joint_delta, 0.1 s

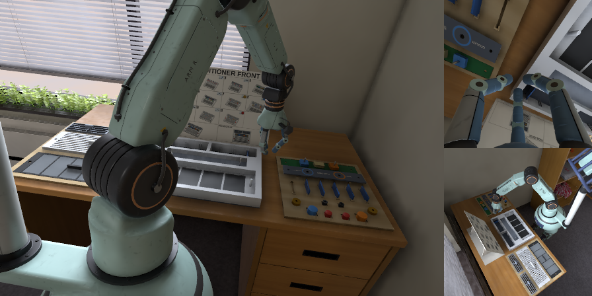R joints 32 25 102 3 43 -123, 395 -274 94, -1 -6 -100, 1 100 -6, 21, tips 0 -19 147, 16 9 146, -16 9 146. Torso joints 193. Base. Camera -364 -177 562, 84 7 -54, 13 -99 7

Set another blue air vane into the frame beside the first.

R579512492533508388501t500500500i500500500m500500500 B500500500
